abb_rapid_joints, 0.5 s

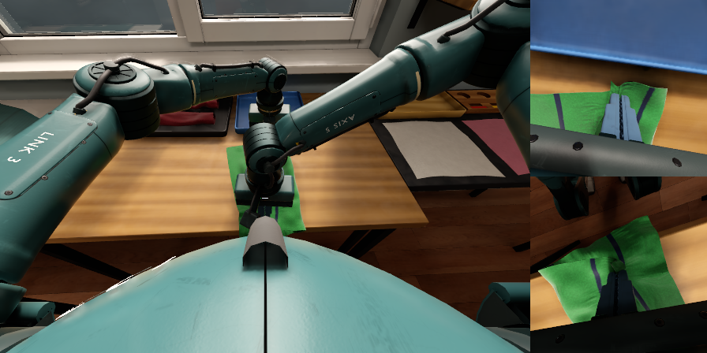R joints 106 9 -118 114 -84 61 -78, 324 1 14, 0 0 -100, 5 100 0, 2. L joints 90 -2 -105 49 97 -76 48, 577 -12 15, 7 -1 -100, -4 -100 0, 1. Torso joints 312. Base. Head 0 52. Camera 104 0 433, 62 0 -78, 0 -100 0
T_ROB_R: MoveAbsJ [106.4,9.4,-117.6,114.3,-84.3,61.3,-77.8], vmax, fine, tool0;
T_ROB_R: g_MoveTo 2.0;
T_ROB_L: MoveAbsJ [89.7,-1.6,-105.4,49.1,97.3,-75.6,47.9], vmax, fine, tool0;
T_ROB_L: g_MoveTo 1.4;
Set_torso [311.8];
Set_base [0.0,0.0,0.0];
Set_head [0.1,51.7];

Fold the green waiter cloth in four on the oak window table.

T_ROB_R: MoveAbsJ [107.6,10.3,-116.4,115.1,-82.6,62.6,-78.3], vmax, fine, tool0;
T_ROB_R: g_MoveTo 1.1;
T_ROB_L: MoveAbsJ [90.9,-0.8,-104.6,50.7,97.4,-76.7,48.5], vmax, fine, tool0;
T_ROB_L: g_MoveTo 0.0;
